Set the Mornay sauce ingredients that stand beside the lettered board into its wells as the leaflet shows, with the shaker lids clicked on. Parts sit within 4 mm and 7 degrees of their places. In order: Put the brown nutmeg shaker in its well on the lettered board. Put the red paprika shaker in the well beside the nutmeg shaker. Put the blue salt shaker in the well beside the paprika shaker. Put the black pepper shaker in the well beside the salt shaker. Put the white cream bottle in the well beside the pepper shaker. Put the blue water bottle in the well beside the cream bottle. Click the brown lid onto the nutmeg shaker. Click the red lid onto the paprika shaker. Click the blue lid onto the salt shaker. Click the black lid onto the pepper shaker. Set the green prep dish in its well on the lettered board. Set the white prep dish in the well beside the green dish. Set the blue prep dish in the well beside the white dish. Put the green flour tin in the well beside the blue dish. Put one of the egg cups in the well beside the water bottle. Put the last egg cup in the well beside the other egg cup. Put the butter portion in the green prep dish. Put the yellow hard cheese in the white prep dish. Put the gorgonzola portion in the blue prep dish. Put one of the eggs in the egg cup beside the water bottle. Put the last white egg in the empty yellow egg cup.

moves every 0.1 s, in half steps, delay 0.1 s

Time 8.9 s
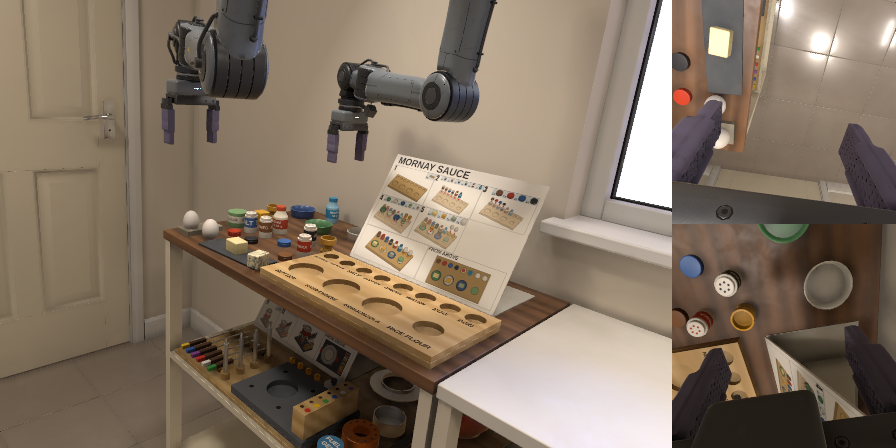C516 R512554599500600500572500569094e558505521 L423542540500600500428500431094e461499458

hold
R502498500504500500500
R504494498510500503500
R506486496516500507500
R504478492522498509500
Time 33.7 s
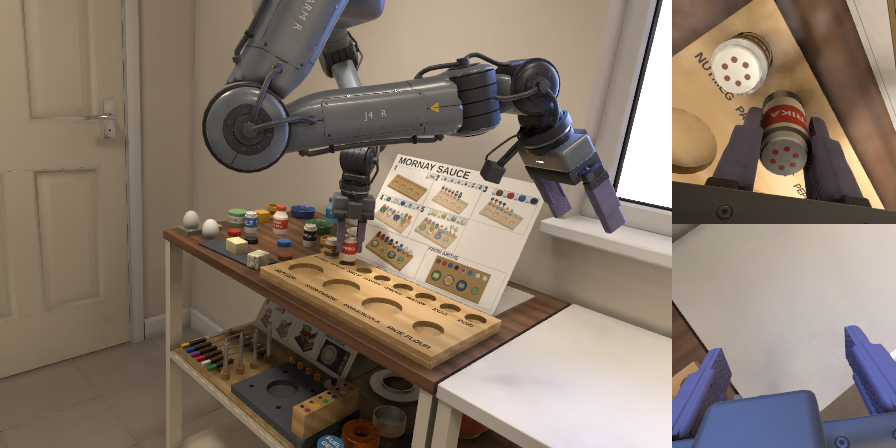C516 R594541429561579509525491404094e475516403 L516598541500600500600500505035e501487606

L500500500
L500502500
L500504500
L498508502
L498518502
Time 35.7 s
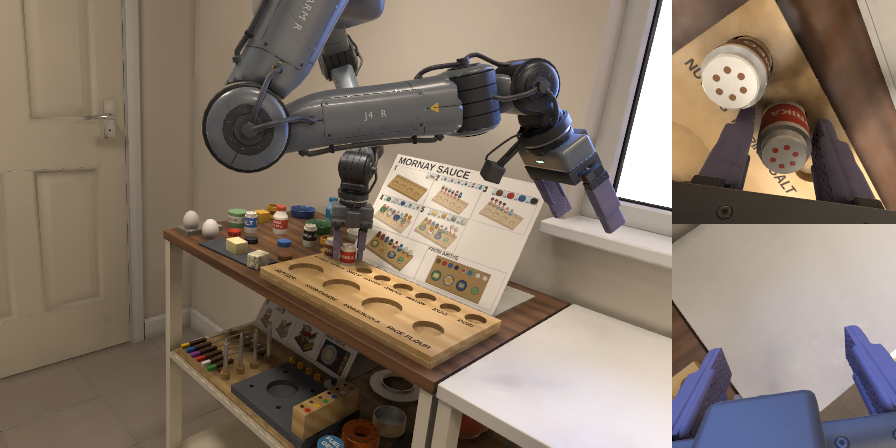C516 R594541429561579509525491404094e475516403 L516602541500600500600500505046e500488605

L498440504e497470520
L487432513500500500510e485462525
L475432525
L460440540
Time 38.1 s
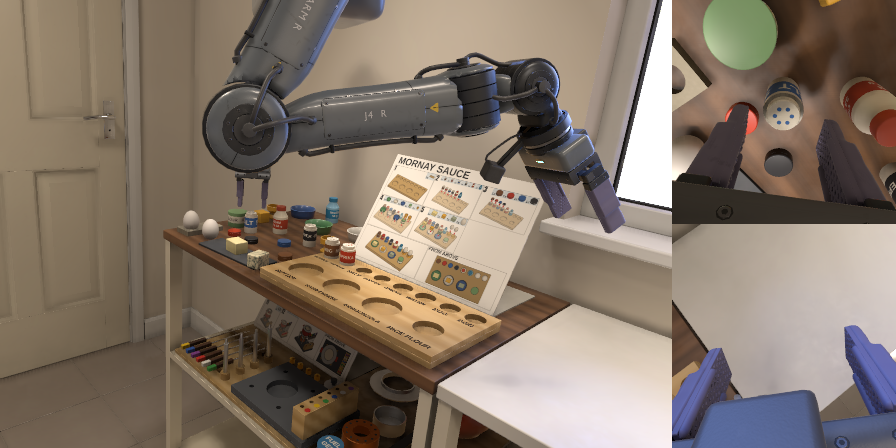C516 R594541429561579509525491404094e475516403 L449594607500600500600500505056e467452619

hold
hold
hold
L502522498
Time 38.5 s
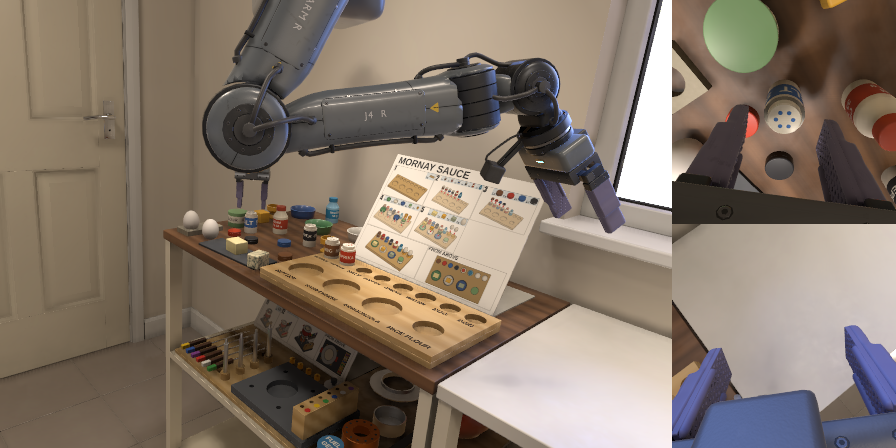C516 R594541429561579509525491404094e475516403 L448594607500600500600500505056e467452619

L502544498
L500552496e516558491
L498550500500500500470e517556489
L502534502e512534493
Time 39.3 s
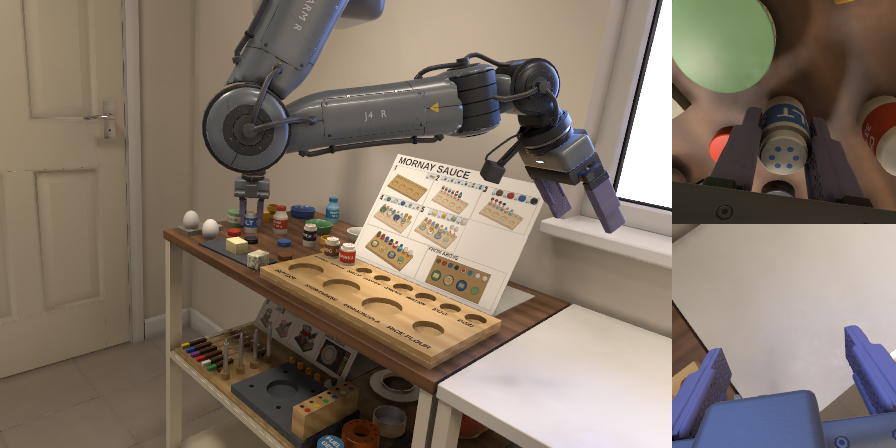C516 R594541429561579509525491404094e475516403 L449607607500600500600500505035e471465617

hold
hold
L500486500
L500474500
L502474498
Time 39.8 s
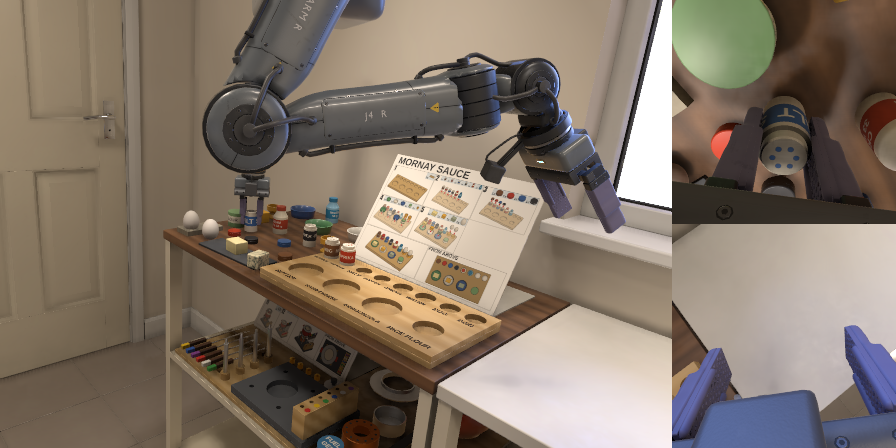C516 R594541429561579509525491404094e475516403 L449604607500600500600500505035e470462617

L507478486
L516478461
L525476437
L534478418
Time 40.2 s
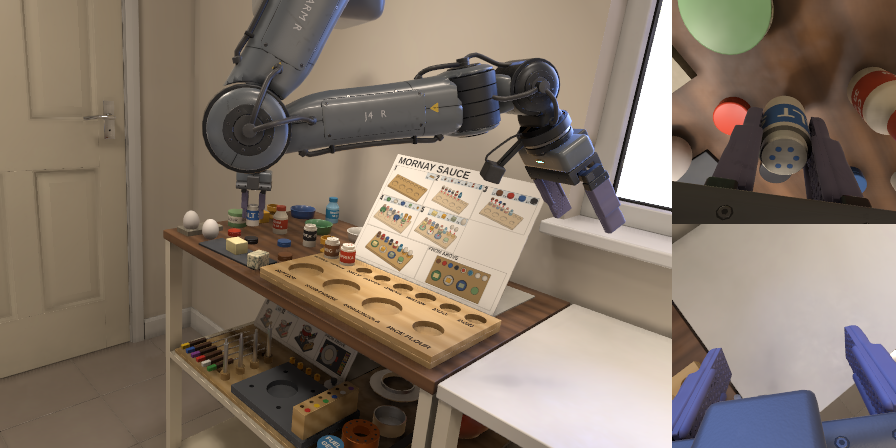C516 R594541429561579509525491404094e475516403 L452599599500600500600500505035e470458618

L539482408
L541488404
L545490404
L547492404
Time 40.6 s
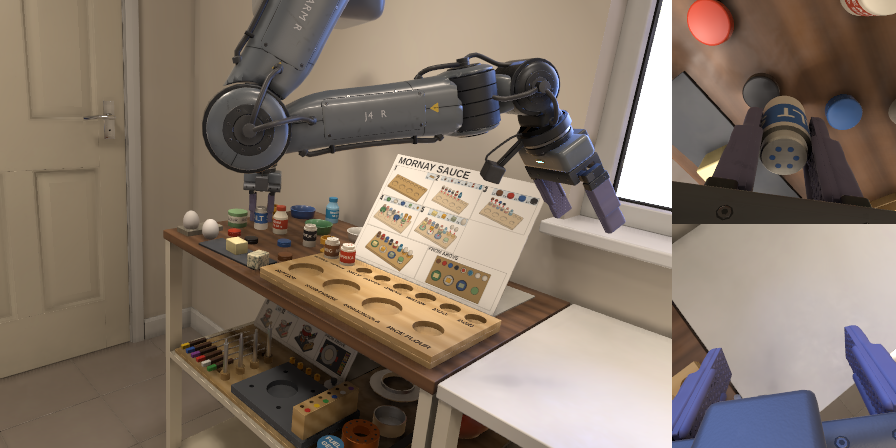C516 R594541429561579509525491404094e475516403 L461595578500600500600500505035e471460618

L551494406
L553494409e527546489
L555494411e533550486
L561496413
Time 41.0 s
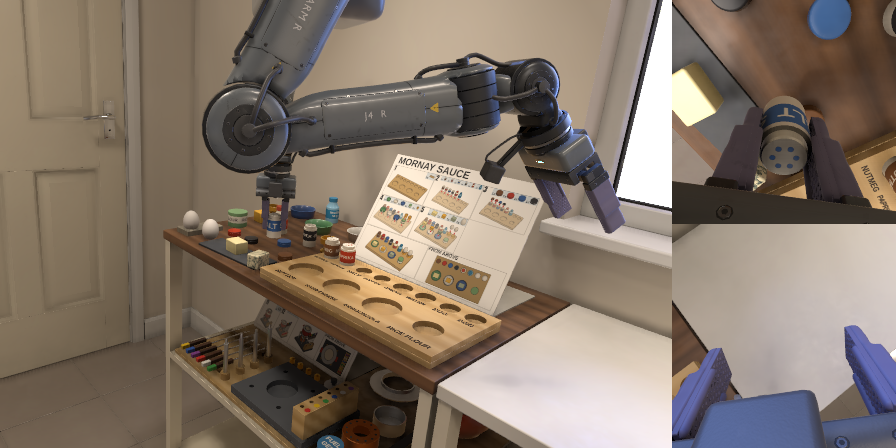C516 R594541429561579509525491404094e475516403 L473594557500600500600500505035e476470616

L562496415
L568496419
L572498426
L580500432
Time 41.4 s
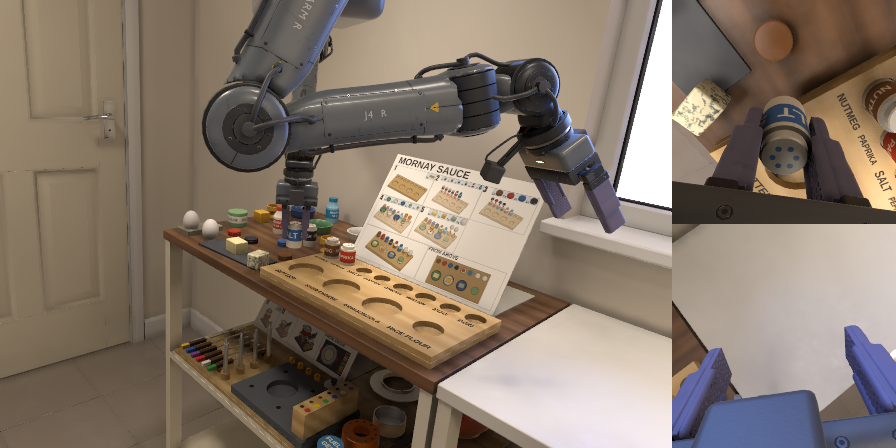C516 R594541429561579509525491404094e475516403 L488593539500600500600500505035e484482610

L585502438
L593502451e552554459
L596504465
L601510487
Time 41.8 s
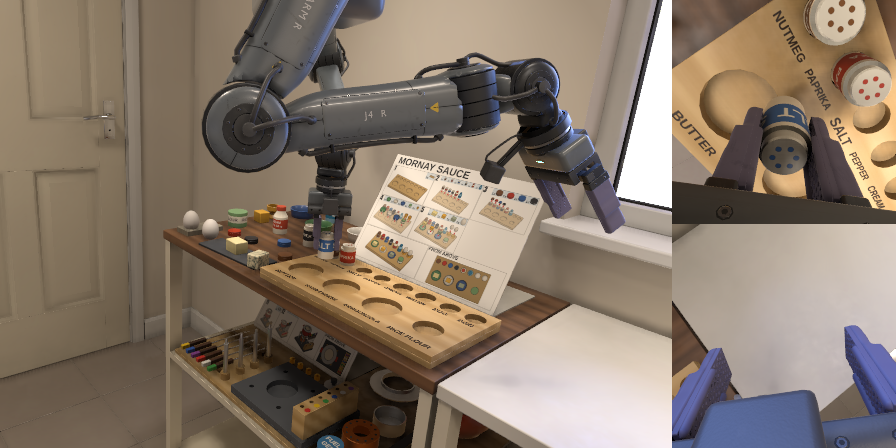C516 R594541429561579509525491404094e475516403 L508594528501600500600499505035e495494602

L596514503
L573514514
L545512516
L521510511
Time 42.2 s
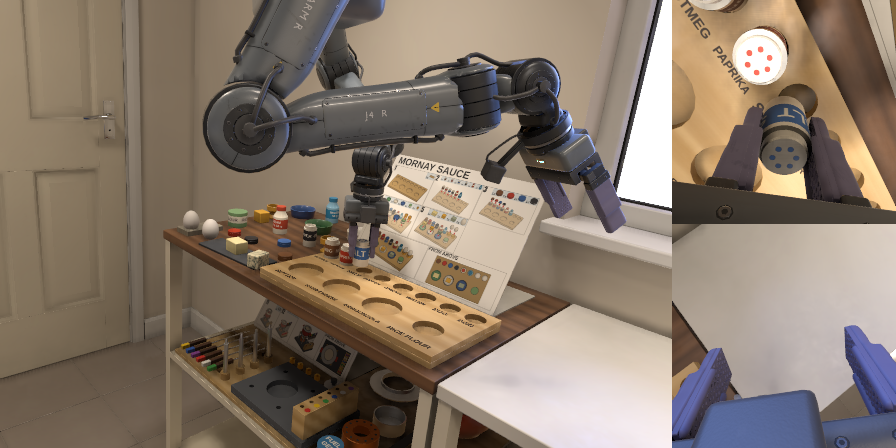C516 R594541429561579509525491404094e475516403 L525597530500600500600500505035e502496598

L508506504
hold
hold
L500506502
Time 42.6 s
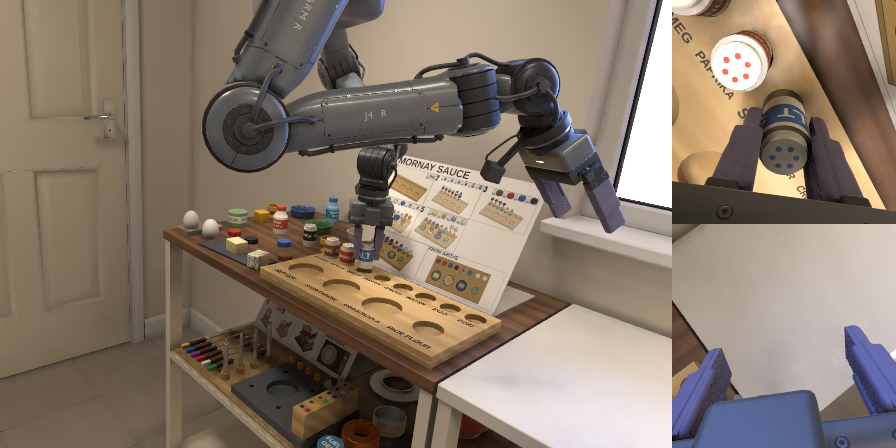C516 R594541429561579509525491404094e475516403 L526598530500600500600500505035e502496598

L500512502
L498520502
L498524500
L500520500
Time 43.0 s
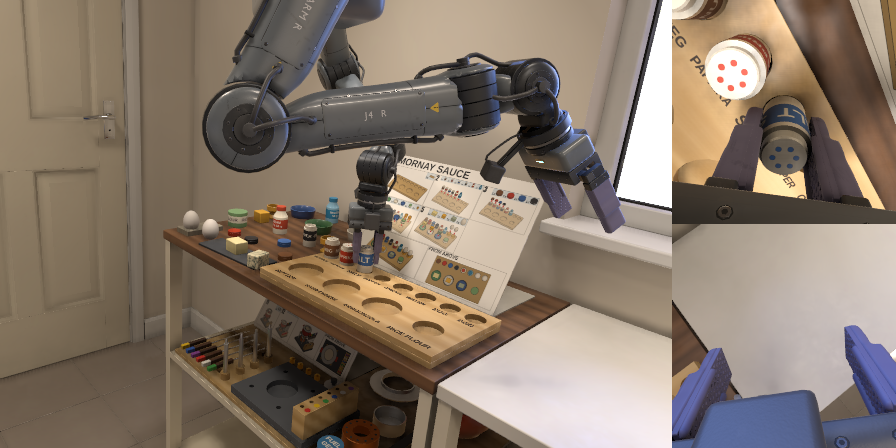C516 R594541429561579509525491404094e475516403 L526602531500600500600500505035e502498597

L500512500
hold
hold
hold
L500500500500500500511
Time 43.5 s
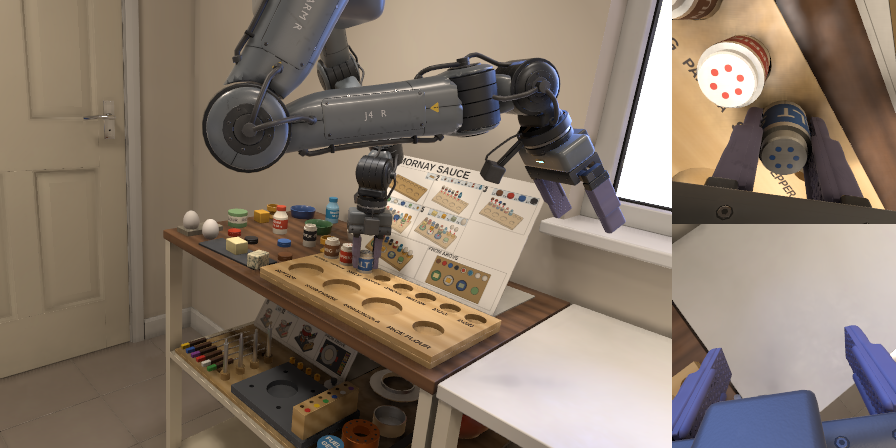C516 R594541429561579509525491404094e475516403 L526603531500600500600500505035e502498597

hold
hold
hold
hold
hold
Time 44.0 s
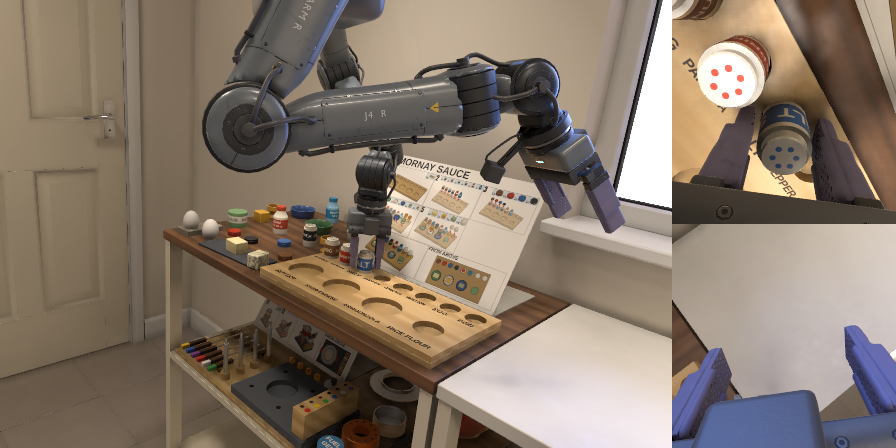C516 R594541429561579509525491404094e475516403 L526603531500600500600500505046e502498597

L500492500
L500476500
L500458504
L496444508e503478518
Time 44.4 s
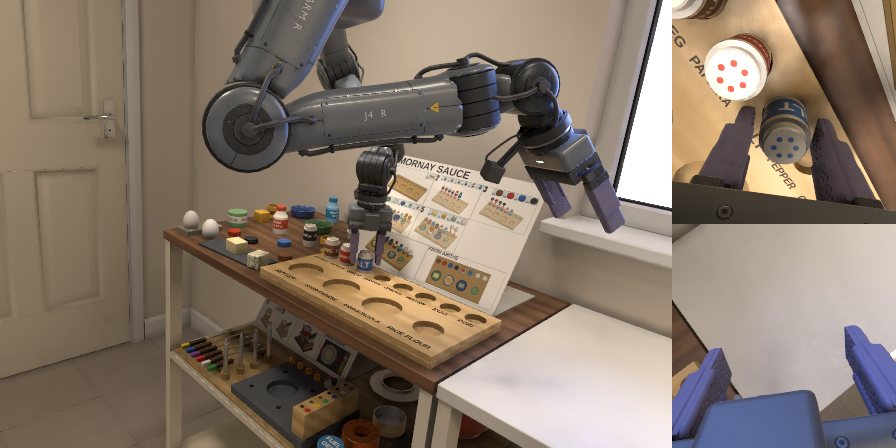C516 R594541429561579509525491404094e475516403 L526598531500600500600500505046e502496598

L487440519500500500510
L480444537
L465456556
L454468576
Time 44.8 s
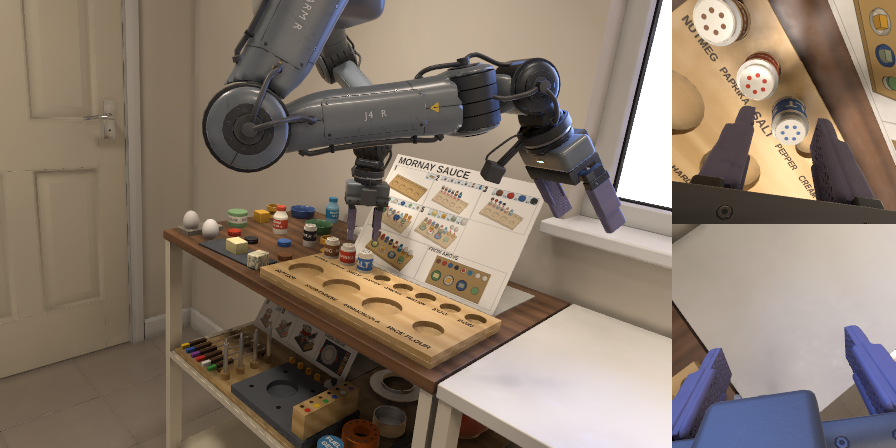C516 R594541429561579509525491404094e475516403 L521586539501600500600500505056e497487607

L447482587
L445492591
L445502591
L443510591500500500500
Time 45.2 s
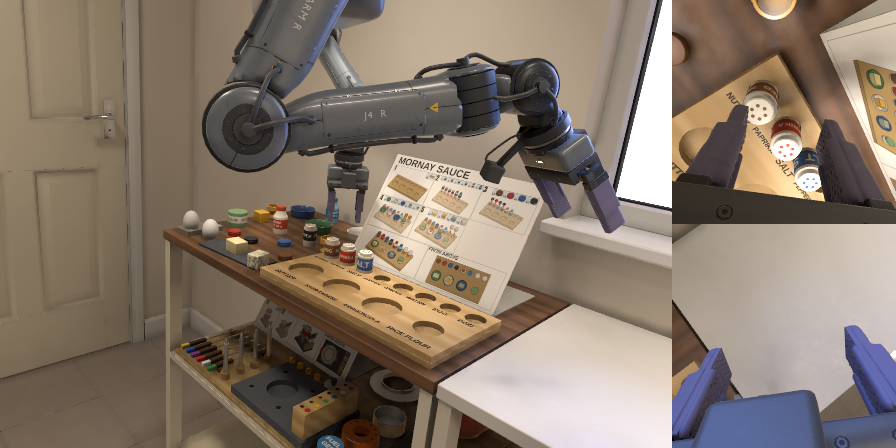C516 R594541429561579509525492404094e475516403 L509584559500600500600500505056e482469617

L445514591
L445518591
L448524585
L452532580
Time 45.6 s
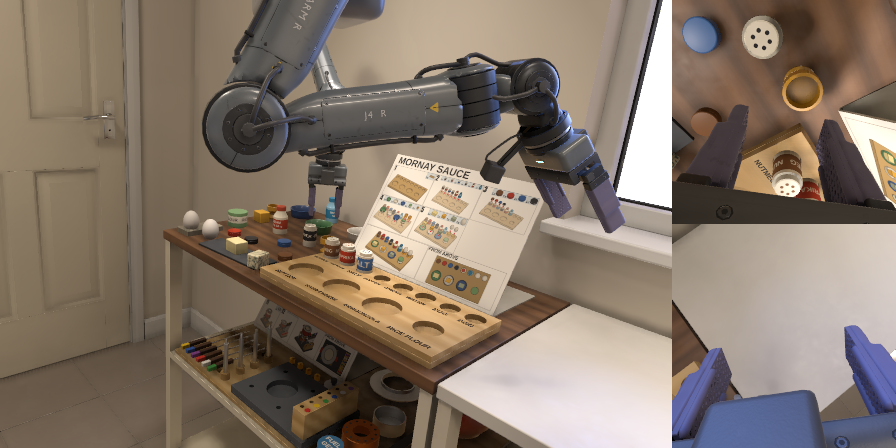C516 R594541429561579509525492404094e475516403 L497588579500600500600500505056e474457619

L463532560
L480522533
L493514512
L498510502
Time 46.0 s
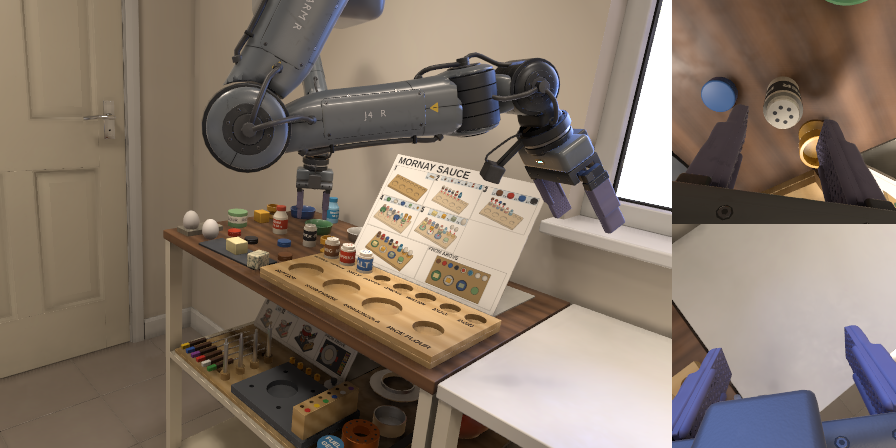C516 R594541429561579509525491404094e475516403 L492593587500600500600500505056e473456619

L500508500
hold
L500500500
hold
hold
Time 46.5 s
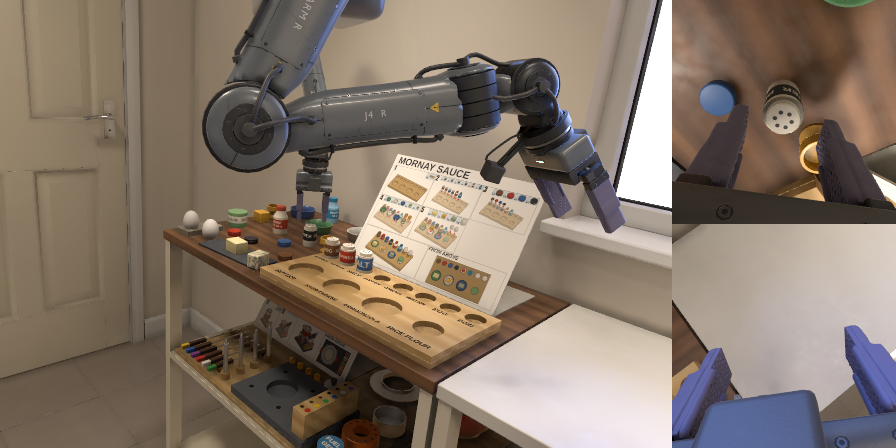C516 R594541429561579509525491404094e475516403 L492594588500600500600500505056e473457619

L500522498
L500542498
L500552496
L500550500500500500470
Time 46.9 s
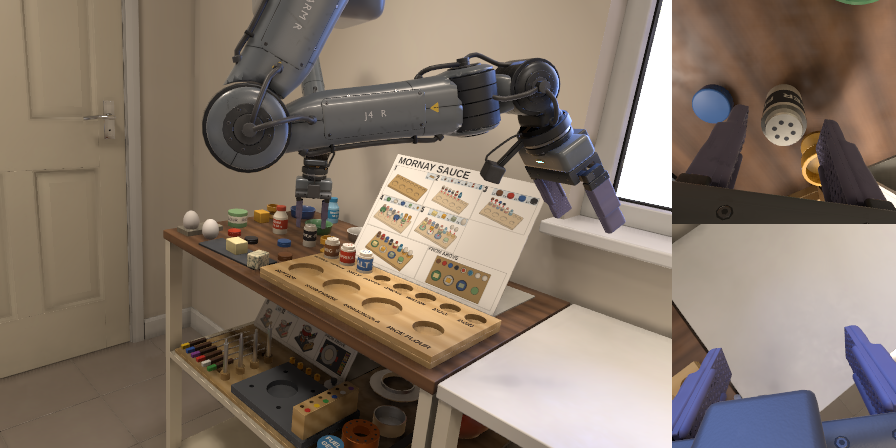C516 R594541429561579509525491404094e475516403 L492602587500600500600500505056e475464618

L500534502
L500514500
L500504500
hold
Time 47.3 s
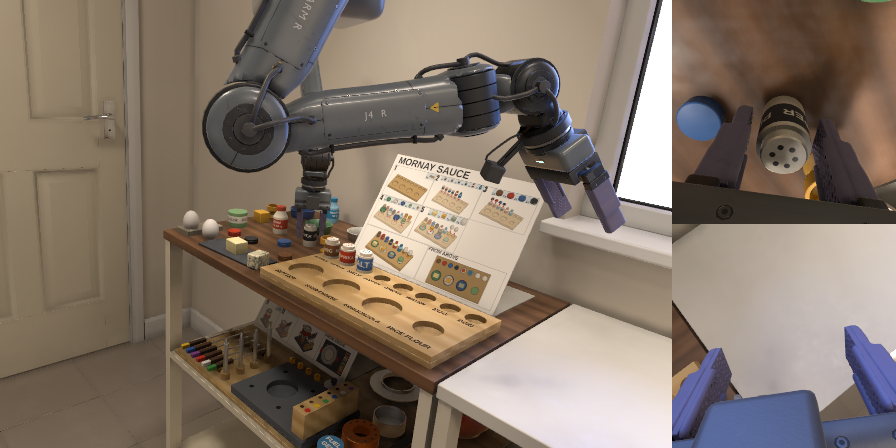C516 R594541429561579509525491404094e475516403 L492607587500600500600500505036e475468616

L500500500
hold
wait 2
L500484500
L500466500
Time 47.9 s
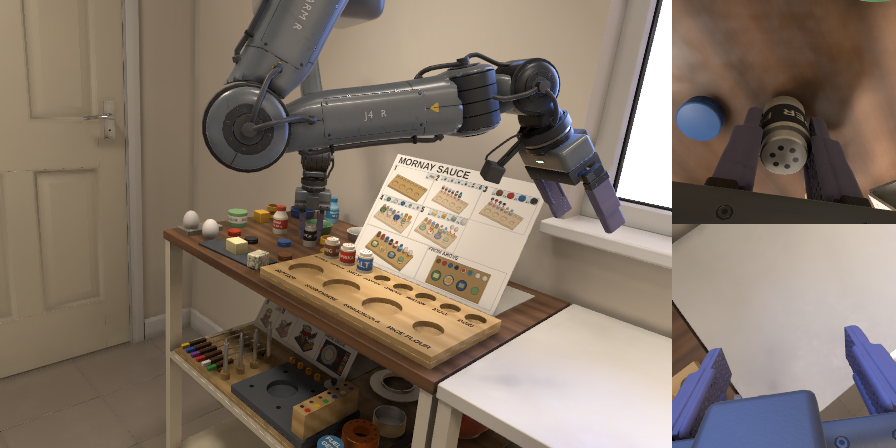C516 R594541429561579509525491404094e475516403 L492605587500600500600500505035e475467617

L502450496
L509436488
L522428471500498500500
L533428452500494500500
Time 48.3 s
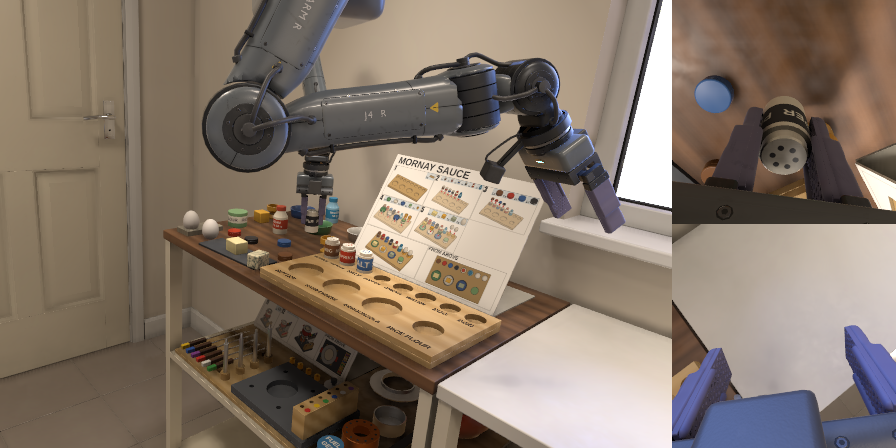C516 R594541429561579509525492404094e475516403 L494592584500600500600500506035e473457619

L541438436
L548448428500496500500
L552458421500494500500
L554466419e544548492
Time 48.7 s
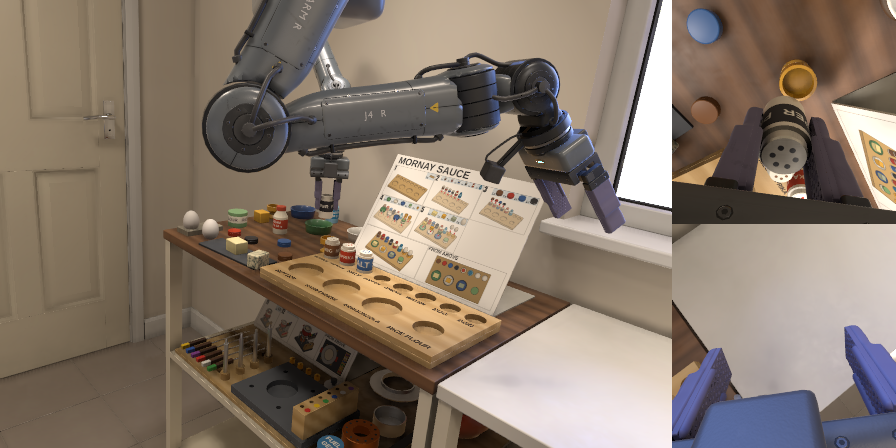C516 R594541429561579509525491404094e475516403 L504579569500600500599500510035e475458619

L554472417500496502500e557562489
L556476417500494500500
L554484415500494500500
L556490415500496502500
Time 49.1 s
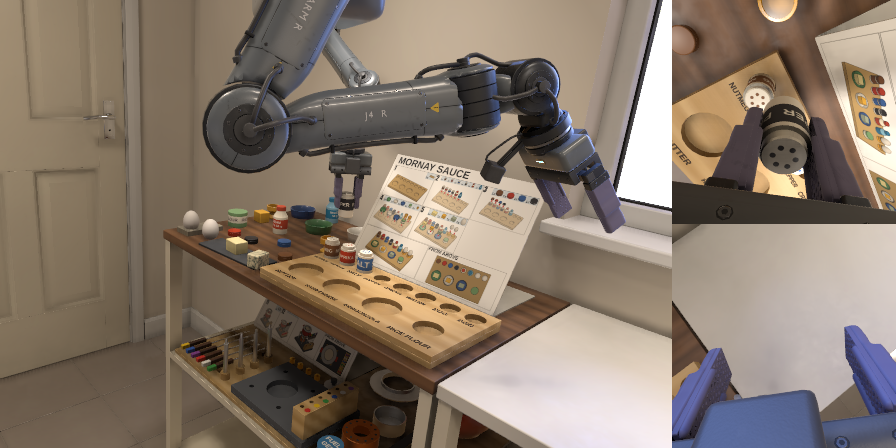C516 R594541429561579509525491404094e475516403 L516574550501600500599500514035e489473615

L558498415500496502500
L556508415502494500500
L552524417502494500500e596562431
L548538424500496500500e587542434
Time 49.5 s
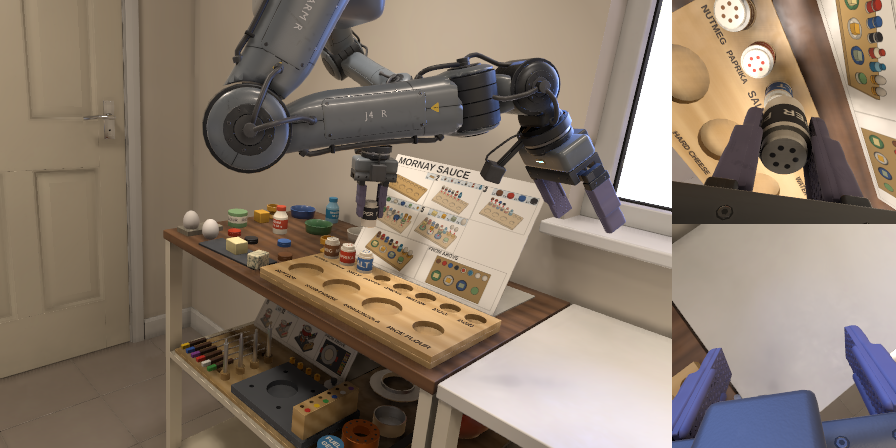C516 R594541429561579509525491404094e475516403 L528576531500600500599500517035e510490601

L539558442500496500500e553536445
L526572457500496500500e516538455
L513570475498496500500e489534471
L507562490
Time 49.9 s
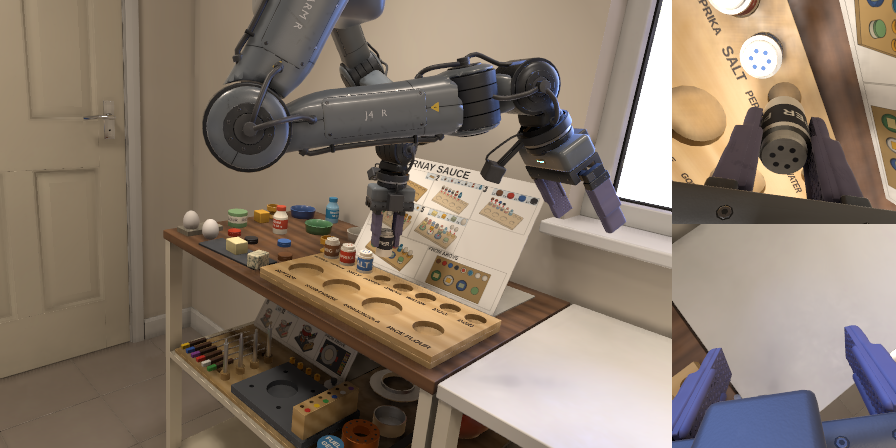C516 R594541429561579509525491404094e475516403 L535591521500600500598500520035e516498590

L502546500
L500528502
L498512502
L498504502
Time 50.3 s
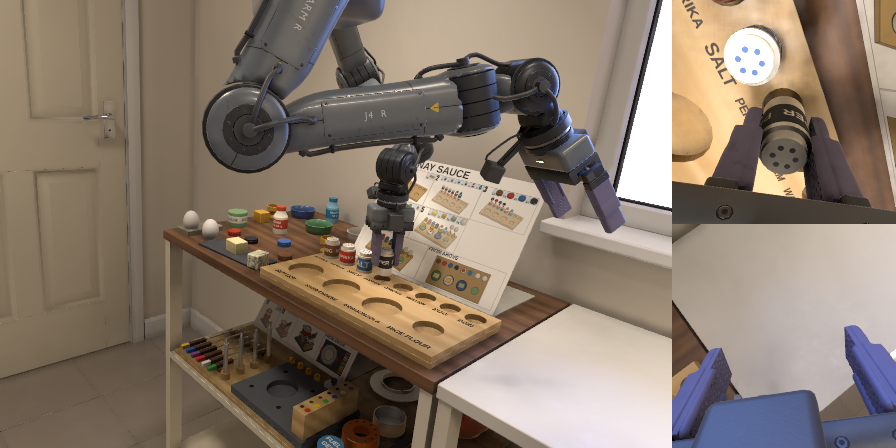C516 R594541429561579509525491404094e475516403 L535598521500600500598500520035e515500589

hold
hold
L500504500
L500512500
L498520500
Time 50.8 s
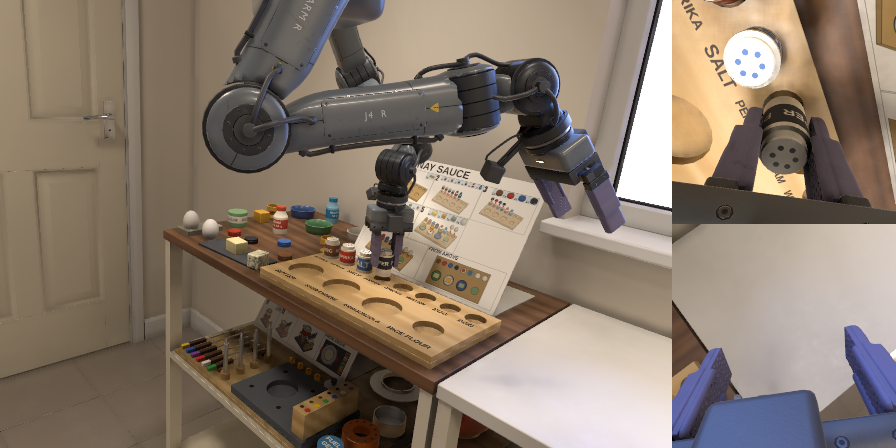C516 R594541429561579509525491404094e475516403 L535599521500600500598500520035e514500589

L498524500
L500520500
L502512500
hold
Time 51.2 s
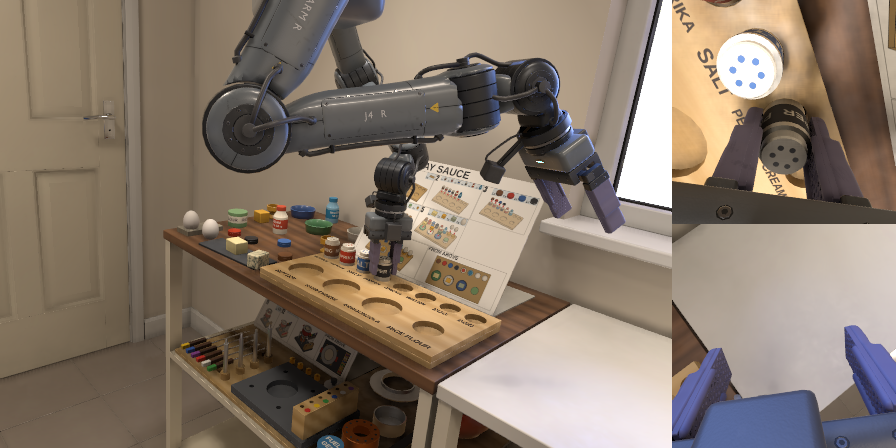C516 R594541429561579509525491404094e475516403 L535603521500600500598500520035e514502588

hold
L500502500500498500511
hold
hold
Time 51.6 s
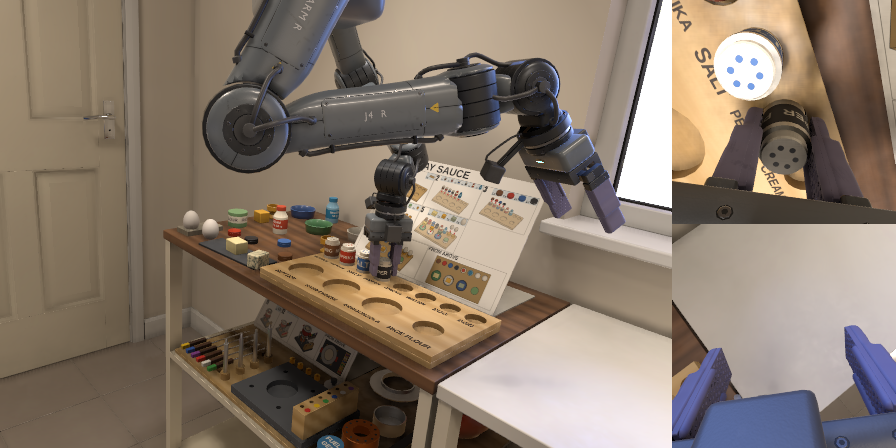C516 R594541429561579509525491404094e475516403 L535603521500600500598500521035e514502588

hold
hold
hold
L500496500
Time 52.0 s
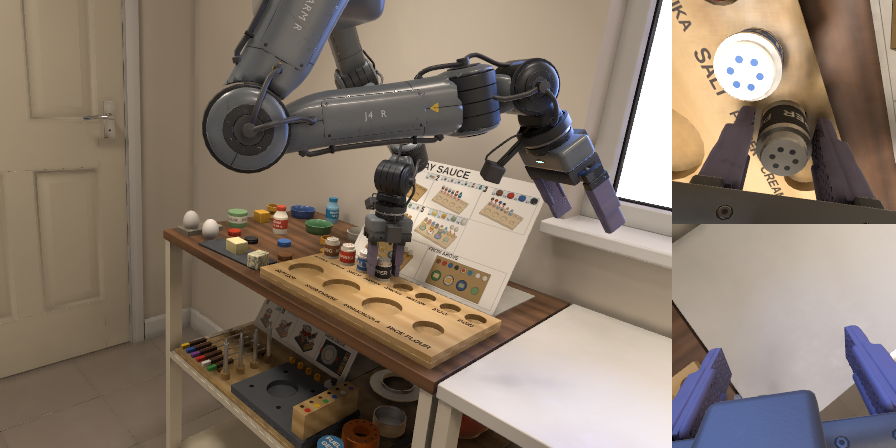C516 R594541429561579509525491404094e475516403 L535603521500600500598500521046e514502588

L500484500
L500468502
L498450506
L491438514502502500516
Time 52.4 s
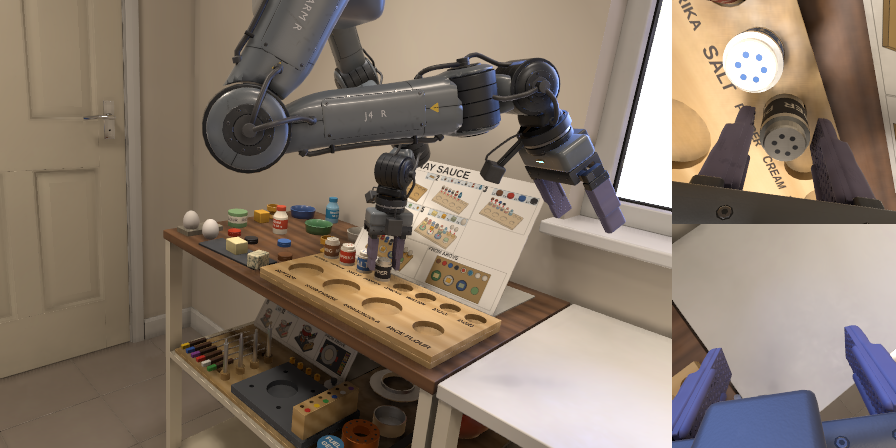C516 R594541429561579509525491404094e475516403 L535597521500600499598500521046e513500590

L481436527
L468440544500500500500
L453450564
L444462575
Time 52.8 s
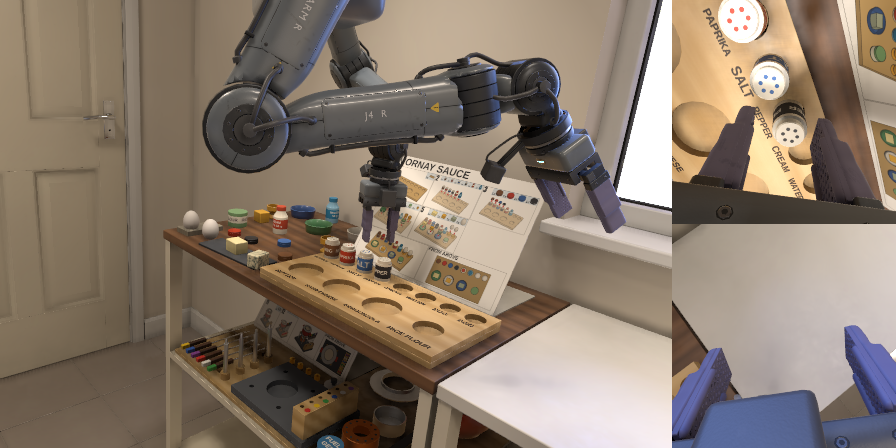C516 R594541429561579509525492404094e475516403 L528583531501600500598499521055e507492600

L440474581
L438484583
L438490583
L440494583
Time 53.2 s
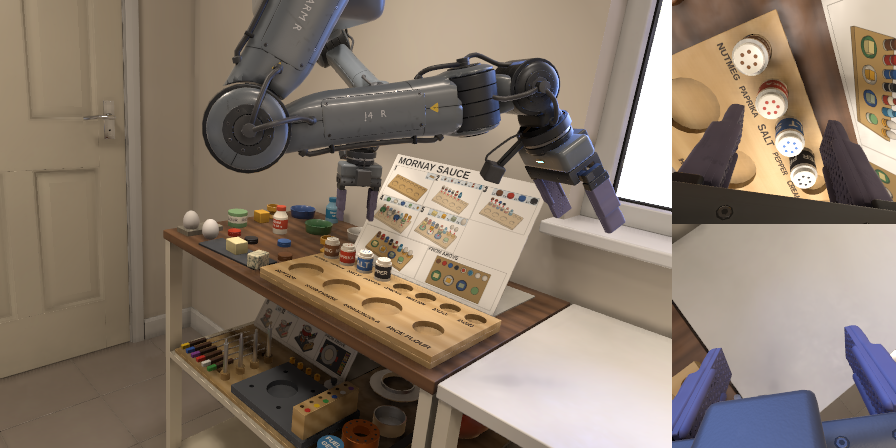C516 R594541429561579509525492404094e475516403 L515579549500600500598500521062e490476614

L440496583
L438500583
L438502583
L440504583
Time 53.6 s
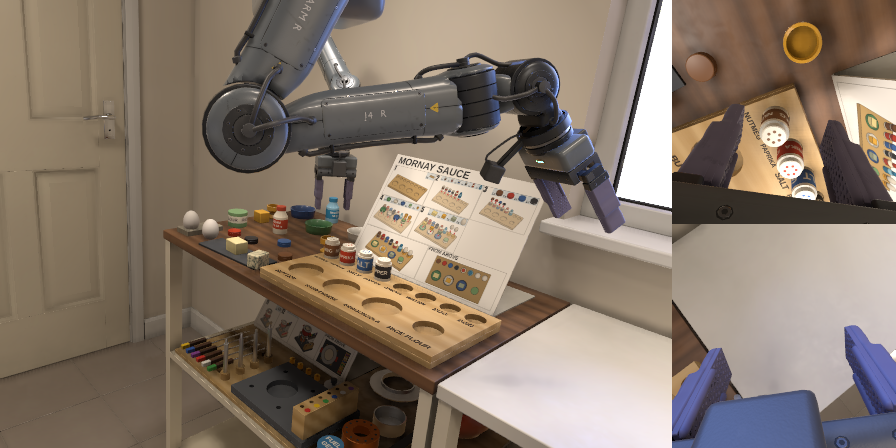C516 R594541429561579509525492404094e475516403 L501579567500600500598500521062e475457620

L440506585
L438508583
L440510583
L440512583
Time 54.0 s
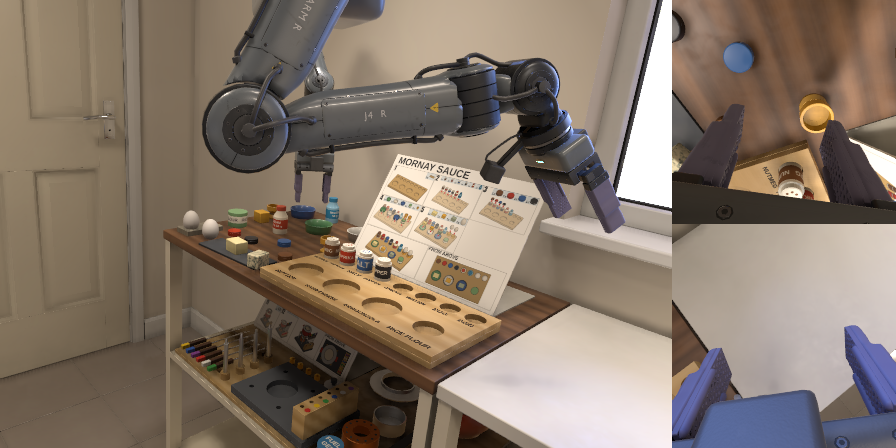C516 R594541429561579509525492404094e475516403 L488581586500600500598500521062e469444620

L440514583
L438516581
L442520579
L446524573
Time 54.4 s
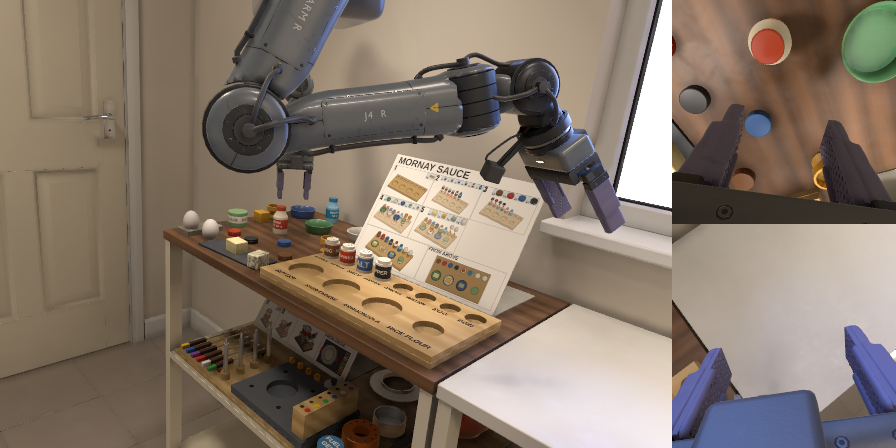C516 R594541429561579509525491404094e475516403 L474584604500600500598500521062e467440620

L465522548
L483516521
L496512506
L500508502
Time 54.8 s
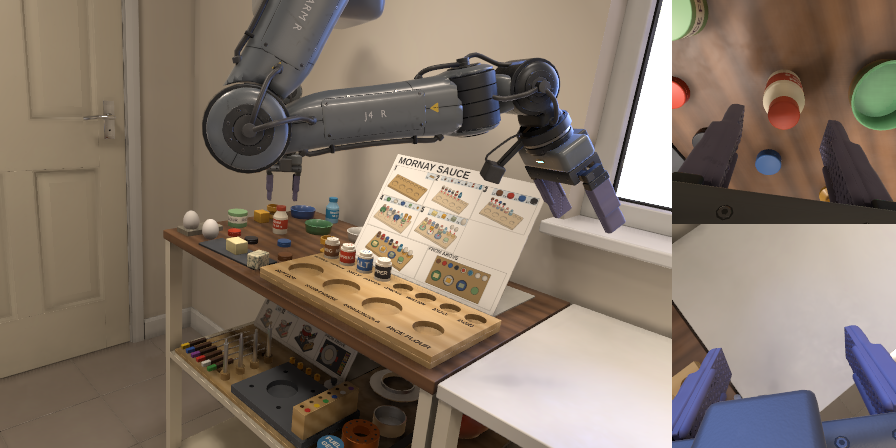C516 R594541429561579509525491404094e475516403 L469588611500600499598500521062e468443620

L500504500
hold
hold
hold
L500528500
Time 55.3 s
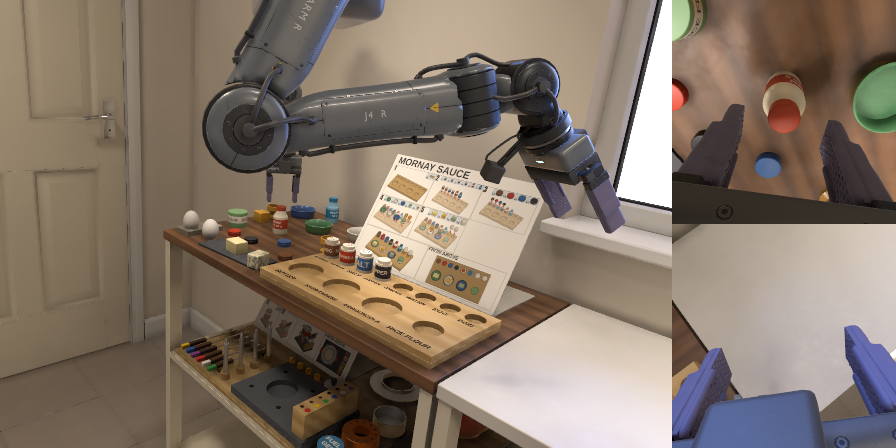C516 R594541429561579509525491404094e475516403 L469589611500600500598500521062e468444620

L500558500
L500572496
L500568500500500500470
L500546502e514548493
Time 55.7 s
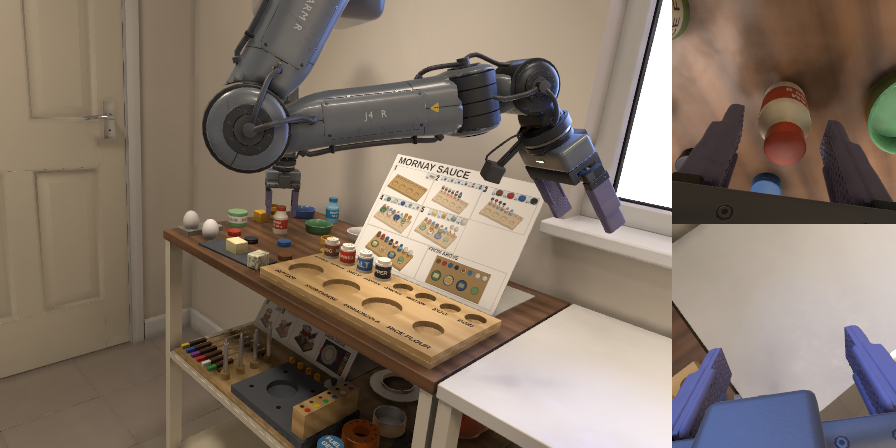C516 R594541429561579509525491404094e475516403 L469603611500600499598500521062e470458619

L500522500
L502506502502500500500
hold
hold
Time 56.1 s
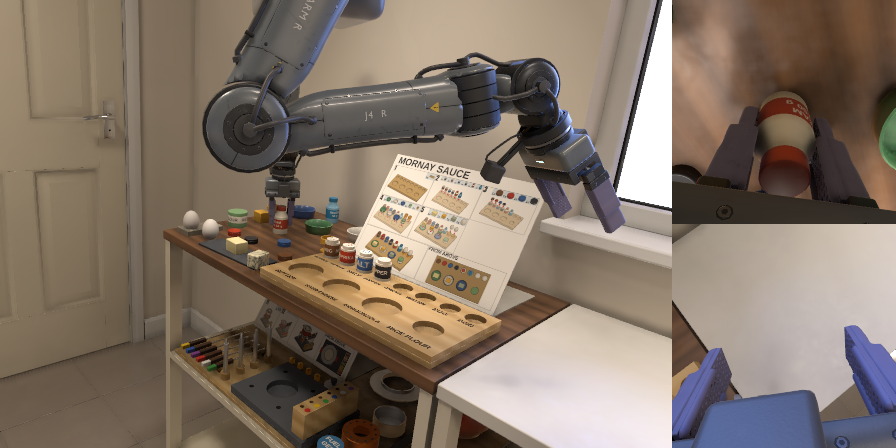C516 R594541429561579509525491404094e475516403 L469606611500600500598500521040e471461618

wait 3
L500486500
L500474498
L504472496
L511474489
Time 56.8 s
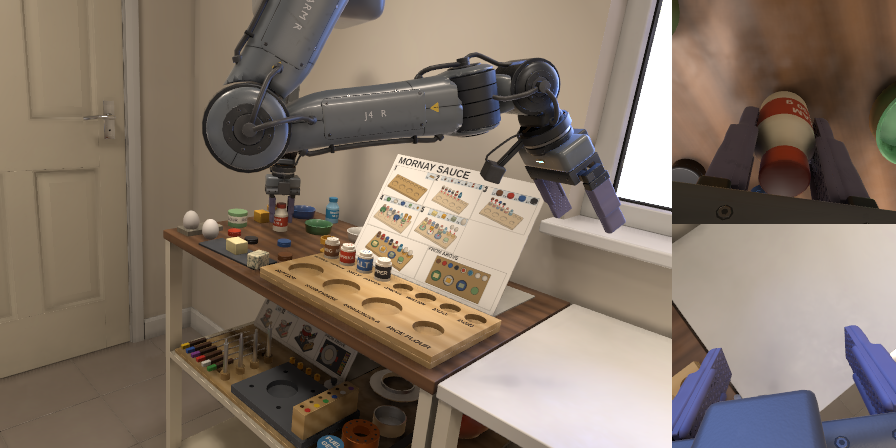C516 R594541429561579509525491404094e475516403 L469602611500600500598500521040e471456619

L528468465
L545460440
L556460425
L562464419
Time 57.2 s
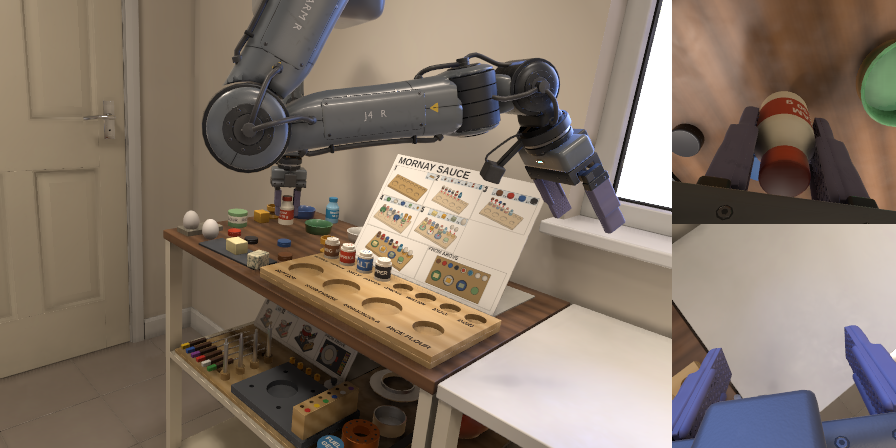C516 R594541429561579509525491404094e475516403 L477594601500600500598500521040e470451620

L562466417
L564470417
L564472415
L564472415
